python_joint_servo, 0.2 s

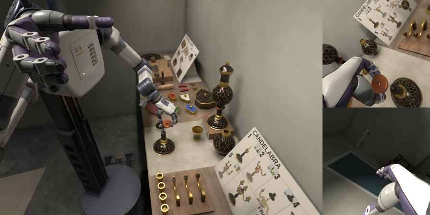R joints 66 69 -16 128 20 -99 135, 493 -452 802, 100 -1 2, -1 -100 0, 96, tips 15 -12 123, 21 106 124, 4 106 125, -13 107 122, -28 104 102. L joints 26 30 -61 118 3 -86 64, 449 73 174, 1 0 -100, -100 2 -1, 45, tips 14 -12 125, 24 -72 126, 6 -73 125, -10 -43 56, -22 -42 51. Torso joints 884. Base. Camera 665 -672 884, -25 75 -62, 96 28 -5
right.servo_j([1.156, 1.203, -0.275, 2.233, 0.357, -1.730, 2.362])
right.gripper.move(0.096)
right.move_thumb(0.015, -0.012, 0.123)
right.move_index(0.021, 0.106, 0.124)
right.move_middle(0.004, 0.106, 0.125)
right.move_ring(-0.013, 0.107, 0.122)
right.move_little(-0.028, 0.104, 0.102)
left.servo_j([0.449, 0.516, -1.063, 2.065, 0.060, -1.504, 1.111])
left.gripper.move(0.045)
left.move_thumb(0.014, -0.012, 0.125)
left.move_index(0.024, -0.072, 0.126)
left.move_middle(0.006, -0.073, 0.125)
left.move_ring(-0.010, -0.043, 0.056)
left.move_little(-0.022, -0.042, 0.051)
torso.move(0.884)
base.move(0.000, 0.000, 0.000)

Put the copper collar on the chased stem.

right.servo_j([1.155, 1.204, -0.274, 2.233, 0.357, -1.729, 2.363])
left.servo_j([0.446, 0.508, -1.068, 2.067, 0.053, -1.513, 1.114])
left.gripper.move(0.030)
left.move_thumb(0.016, -0.035, 0.121)
left.move_index(0.022, -0.058, 0.123)
left.move_middle(0.006, -0.064, 0.123)
